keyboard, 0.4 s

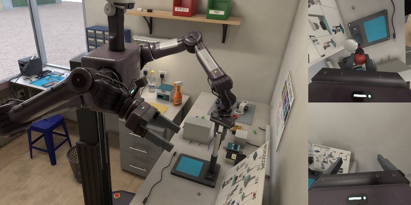R 60 377 530, 85 42 -30, -24 -19 -95, 110. L 346 690 986, -3 100 -4, -69 1 73, 31. Base. Camera 904, 1 46 89, 100 -3 0

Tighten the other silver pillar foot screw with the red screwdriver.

L> r1 i1 q46 j2 x9
